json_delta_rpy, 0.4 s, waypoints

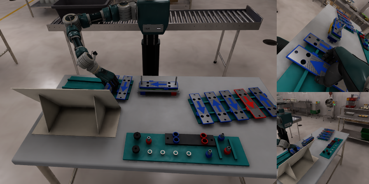R 433 -237 28, -12 0 -99, 7 100 -1, 50, tips 16 13 125, 21 79 125, 4 78 126, -12 77 122, -27 74 110. Base. Camera 1315 31 751, -75 -8 -66, -8 100 -4

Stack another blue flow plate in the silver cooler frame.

{"arm": {"position": {"x": 0.6, "y": 4.4, "z": 22.6}, "rotation": {"roll": 0.1, "pitch": 0.1, "yaw": -1.5}, "grip": 0.38, "thumb": {"thumb_x": -2.3, "thumb_y": 12.2, "thumb_z": -1.5}, "index": {"index_x": 0.0, "index_y": -6.7, "index_z": -0.6}, "middle": {"middle_x": 0.9, "middle_y": -5.2, "middle_z": -1.1}, "ring": {"ring_x": -0.4, "ring_y": -2.3, "ring_z": -0.2}, "little": {"little_x": -0.1, "little_y": -0.4, "little_z": 0.0}}}
